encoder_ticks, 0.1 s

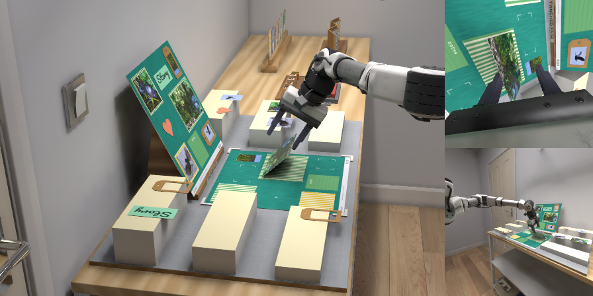R joints -36 100 95 109 110 70 21, 802 -166 97, 49 -8 -87, 85 -15 50, 61. Torso joints 612. Base. Camera 870 1349 746, 5 -91 -41, -100 -4 -3
1636,3190,3126,3288,3299,2839,2288,61,612,0,0,2048

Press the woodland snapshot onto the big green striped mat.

1635,3189,3126,3288,3298,2839,2288,66,612,0,0,2048
